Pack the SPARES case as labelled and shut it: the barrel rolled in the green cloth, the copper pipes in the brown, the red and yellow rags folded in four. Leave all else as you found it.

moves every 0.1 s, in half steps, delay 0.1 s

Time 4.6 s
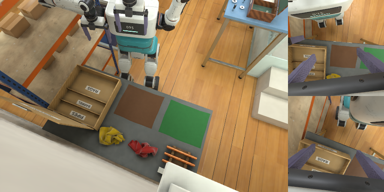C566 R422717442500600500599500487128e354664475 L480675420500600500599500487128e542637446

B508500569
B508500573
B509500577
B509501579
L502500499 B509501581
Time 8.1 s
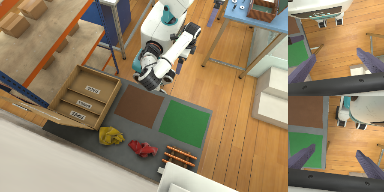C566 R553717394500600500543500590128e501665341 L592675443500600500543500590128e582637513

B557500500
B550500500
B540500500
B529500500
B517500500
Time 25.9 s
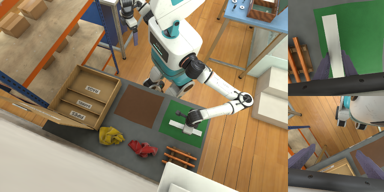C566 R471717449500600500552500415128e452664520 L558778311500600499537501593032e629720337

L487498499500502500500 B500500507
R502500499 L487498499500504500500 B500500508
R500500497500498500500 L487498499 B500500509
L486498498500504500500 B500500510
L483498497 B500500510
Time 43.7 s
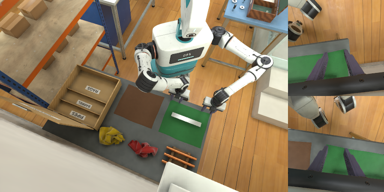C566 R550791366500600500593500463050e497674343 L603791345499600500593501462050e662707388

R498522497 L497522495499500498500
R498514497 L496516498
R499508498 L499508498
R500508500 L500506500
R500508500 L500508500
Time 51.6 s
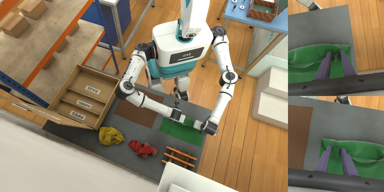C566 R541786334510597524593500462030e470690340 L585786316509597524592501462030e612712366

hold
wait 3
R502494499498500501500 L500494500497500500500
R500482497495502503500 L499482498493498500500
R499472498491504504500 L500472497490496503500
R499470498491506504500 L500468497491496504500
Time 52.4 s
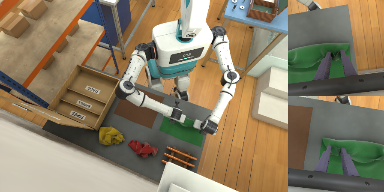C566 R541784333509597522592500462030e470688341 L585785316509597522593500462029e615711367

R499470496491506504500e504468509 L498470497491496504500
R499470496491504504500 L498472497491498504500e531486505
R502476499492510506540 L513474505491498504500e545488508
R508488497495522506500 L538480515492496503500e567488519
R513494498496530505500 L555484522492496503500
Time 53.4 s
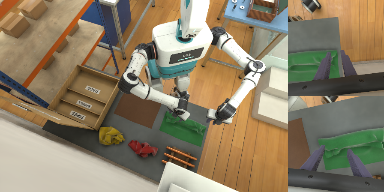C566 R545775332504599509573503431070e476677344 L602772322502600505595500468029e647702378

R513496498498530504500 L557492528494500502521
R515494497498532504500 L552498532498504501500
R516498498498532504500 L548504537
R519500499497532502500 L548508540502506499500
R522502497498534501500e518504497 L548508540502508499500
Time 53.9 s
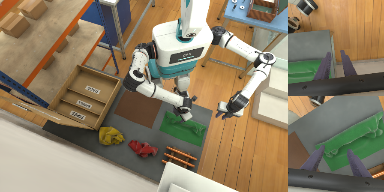C566 R549774331502600506549504413070e483673344 L617771330500600500594500467035e663702390

R521504495498534501500e515512494 L547508538500506500500
R519504496498532501500 L537506528500504500500
R523502498498532501500 L518502514
R522504497498534501500
R519504496498534501500
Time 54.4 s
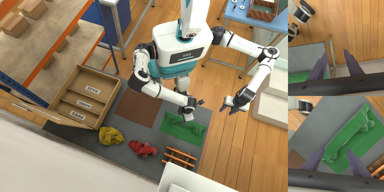C566 R555774331502600503519503402070e488674343 L627772338500600500592500462050e671703399

R520504498498534501500
R522502497498534501500
R522504497498532501500
R522504497498532501500
R520504498498534501500
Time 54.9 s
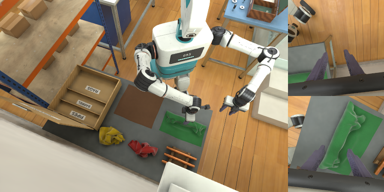C566 R561776329501600502486502401070e496673344 L627772338500600500593500462050e671703399

R520502498498534501500
R516502498498526501500
hold
R502500499
hold
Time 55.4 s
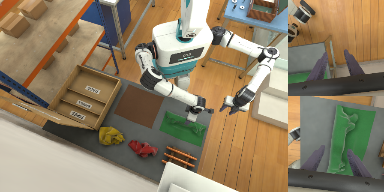C566 R565776329500600500462500408070e502672345 L627772338500600500593500462050e671703399

hold
R499518498500500500490
R497534495e496530483
R495540493e491542477
R497538492
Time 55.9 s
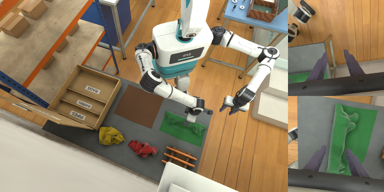C566 R565781328500600500462500408060e502675343 L627772338500600500593500462050e671703399

R499534496
R499528498
R500524500
R500522500e500520493
R500516500e498516494
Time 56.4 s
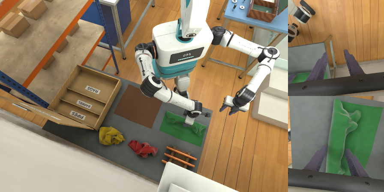C566 R565789327500600500462500407060e502681340 L627772338500600500593500462050e671703399

Re498506497
hold
R500498500500500500460
R500500500500500500460
R500500500500500500460
R500500500
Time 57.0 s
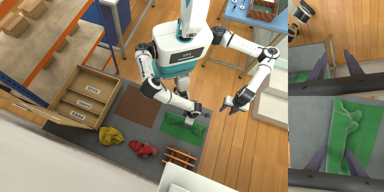C566 R565791327500600500462500407060e502684340 L627772338500600500593500462050e671703399

R500500500500500500490
R500500500500500500490
R500500500500500500490
R500500500500500500490
hold
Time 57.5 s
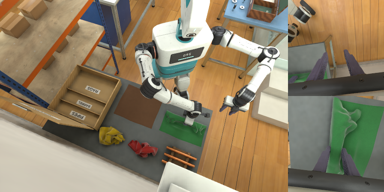C566 R565790327500600500462500407035e502683340 L627772338500600500593500462050e671703399

hold
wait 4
R503498505514500495500
R504494509526500489500
R503492508532500487500
R503492508532500487500 L500500500
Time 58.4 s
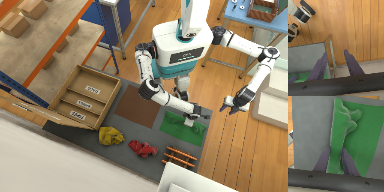C566 R565790328504599510462511408035e498687338 L627772338500600500593500462050e671703399

R504492509532500487500
R504492509531500488500
R504494509531500488500
R504494509531500488500
R504496509532500487500
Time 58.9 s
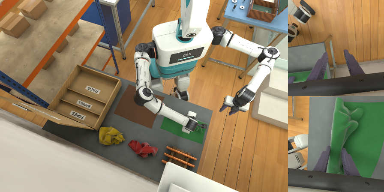C566 R566788331516591539466542416034e492700335 L627772338500600500593500462050e671703399

R504498509531500488500
R504500509531500488500
R504498509531500488500
R503500510532500487500
R503500510532500487500
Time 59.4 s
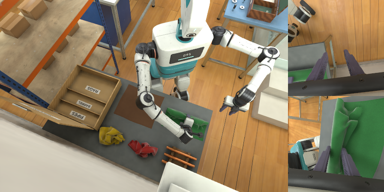C566 R567788333526572564473569433034e495714335 L627772338500600500593500462050e671703399

R504500509531500488500
R504502509529500489500
R503502508517500493500
R501500502506500498500
hold
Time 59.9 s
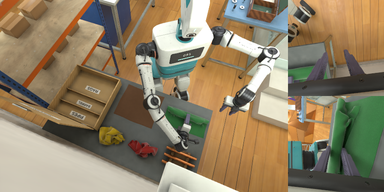C566 R568789336533550580481587453034e504728338 L627772338500600500593500462050e671703399

hold
hold
R498498501
R498500501500500500512
R500500500
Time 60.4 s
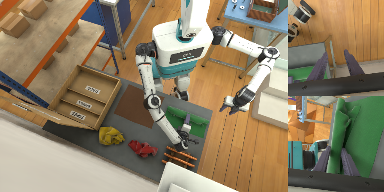C566 R568789336533550580481587454034e504728338 L627772338500600500593500462050e671703399

hold
hold
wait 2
R498498497
R494494485
R490488473
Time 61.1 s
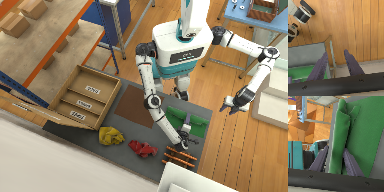C566 R568788335533550580481587454047e505728338 L627772338500600500593500462050e671703399

R488486469
R490486473497500502500
R495490486491500504500
R498492497486500505500
R498492501485500506500
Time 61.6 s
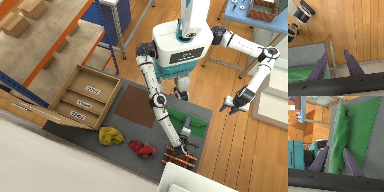C566 R566785329532553579480585451046e510727339 L627772338500600500593500462050e671703399

R500492503480500509500
R502490503474500511500
R502488503471500511514
R501488504468500510500e462432495 Le500502500
R502492506468500510500
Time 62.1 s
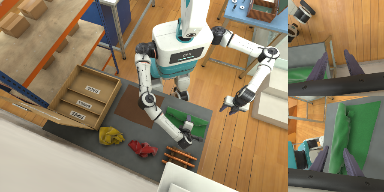C566 R566783329526571565473570434046e496713335 L627772338500600500593500462050e671703399

R502494506469500512500
R502496506469500512500
R502496506468500513500
R503498508468500513500
R503502508469500512500
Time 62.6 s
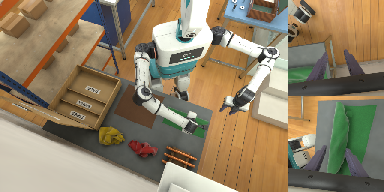C566 R566781331516590540466544417060e491697336 L627772338500600500593500462050e671703399

R503504508469500512500
R501504509469500512500
R504506509468500513500
R504508509468500513500e550446526
R503506508475500510500
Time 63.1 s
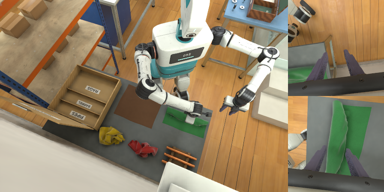C566 R567782333505599511463512408060e497683339 L627772338500600500593500462050e671703399

R500502503489500505500
R500500500
R500500500500500500500
hold
R500500500
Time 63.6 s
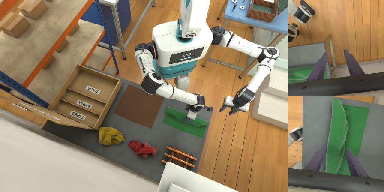C566 R567783334500600500462500407060e503677342 L627772338500600500593500462050e671703399

R502502499500500500508
R501508502
R502516503
R501522502
R500524500
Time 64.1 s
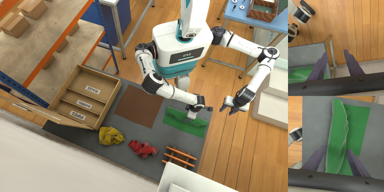C566 R568785335500600500462500407068e504678342 L627772338500600500593500462050e671703399

R500524500
R500518500
R500508500
hold
R500500500500500500460
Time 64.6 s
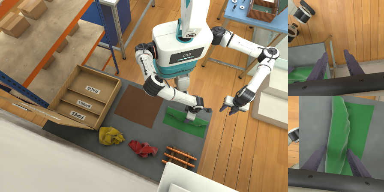C566 R568790335500600500462500407068e506681341 L627772338500600500593500462050e671703399

R500500500500500500460
R500500500500500500460
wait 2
R500500500500500500490
R500500500500500500490
R500500500500500500490
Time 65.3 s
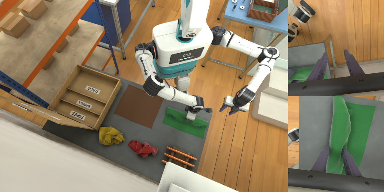C566 R568790335500600500462500407040e506681341 L627772338500600500593500462050e671703399

R500500500500500500490
R500500500500500500490
R500500500500500500490
R500500500500500500490
R500500500500500500490
hold
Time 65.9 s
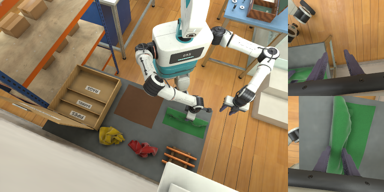C566 R568790335500600500462500407035e506681341 L627772338500600500593500462050e671703399

hold
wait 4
R500498500514502492500
R500496500528502488500
R499494498532500487500
R500494500532500487500
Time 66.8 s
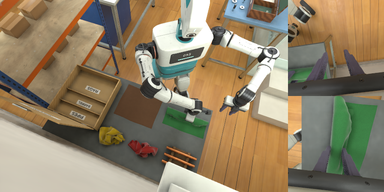C566 R568789335504599510462511408035e500685339 L627772338500600500593500462050e671703399

R501494502531500485500
R500492500531500485500
R500492500531500488500
R500494500531500488500
R501496502531500488500
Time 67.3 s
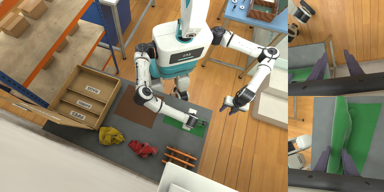C566 R568788335517590539466543416034e492699335 L627772338500600500593500462050e671703399

R500498500532500487500
R500498500532500487500
R501498502531500488500
R501500502531500488500
R501502502531500488500
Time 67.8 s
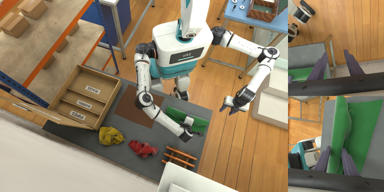C566 R568787335527572564473570433035e493714335 L627772338500600500593500462050e671703399

R500504500531500488500
R501502502529500489500
R501500502519500492500
hold
hold
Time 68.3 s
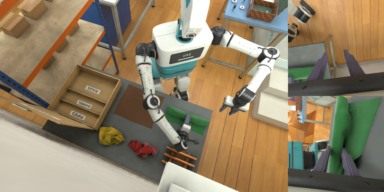C566 R568788335534550580482587454035e504728338 L627772338500600500593500462050e671703399

hold
R500500500501500502512
hold
R500500503500500500500
hold
